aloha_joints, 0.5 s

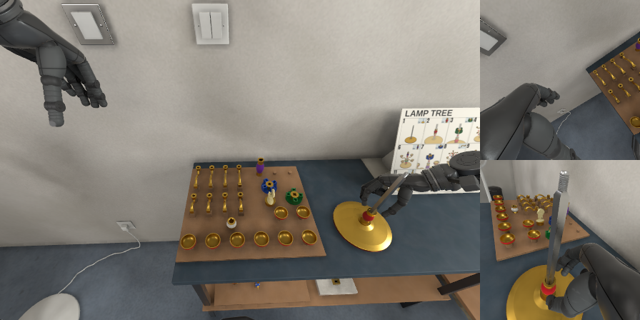R joints 94 80 -112 76 148 -67 -60, 400 -433 86, -28 38 -88, 74 67 6, 41, tips 15 19 125, 24 75 125, 6 74 125, -10 40 66, -22 39 60. L joints 111 48 -63 98 89 -113 49, 444 241 408, -26 1 -97, -97 0 26, 96, tips 15 12 123, 21 -106 124, 4 -106 125, -13 -107 122, -28 -104 102. Torso joints 249. Base. Head -5 39. Camera 117 -8 581, 72 -6 -69, -8 -100 1
[1.936, 0.834, -1.099, 1.709, 1.554, -1.977, 0.854, 1.00, 0.015, 0.012, 0.123, 0.021, -0.106, 0.124, 0.004, -0.106, 0.125, -0.013, -0.107, 0.122, -0.028, -0.104, 0.102, 1.635, 1.395, -1.950, 1.326, 2.581, -1.167, -1.043, 0.42, 0.015, 0.019, 0.125, 0.024, 0.075, 0.125, 0.006, 0.074, 0.125, -0.010, 0.040, 0.066, -0.022, 0.039, 0.060, 0.249, 0.000, 0.000, 0.000, -0.082, 0.687]

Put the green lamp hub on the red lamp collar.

[1.936, 0.834, -1.099, 1.709, 1.554, -1.977, 0.855, 1.00, 0.015, 0.012, 0.123, 0.021, -0.106, 0.124, 0.004, -0.106, 0.125, -0.013, -0.107, 0.122, -0.028, -0.104, 0.102, 1.656, 1.356, -1.923, 1.245, 2.576, -1.233, -1.023, 0.43, 0.015, 0.019, 0.125, 0.024, 0.075, 0.125, 0.006, 0.075, 0.125, -0.010, 0.040, 0.065, -0.021, 0.039, 0.060, 0.249, 0.000, 0.000, 0.000, -0.082, 0.687]
